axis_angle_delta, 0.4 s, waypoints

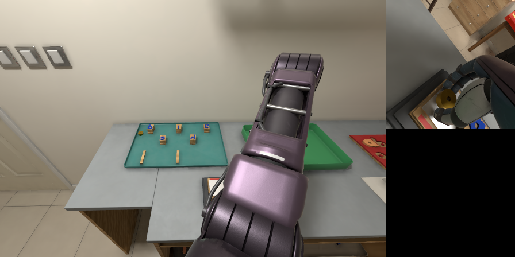R -5 -518 55, 6 -5 -100, -73 68 -8, 31, tips 13 18 105, 20 61 106, 5 61 105, -9 34 55, -18 33 50. Base. Head -59 40. Camera 93 -77 610, 40 -65 -65, -86 -52 0

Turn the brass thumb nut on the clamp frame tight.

position: 0.2 0.1 0.0; rotation: -0.01 0.01 1.00 41.7; gripper: 3.1; thumb: 0.0 0.0 0.0; index: 0.0 0.0 0.0; middle: 0.1 0.0 0.0; little: 0.0 0.0 0.0
base: 0.0 0.0 0.0
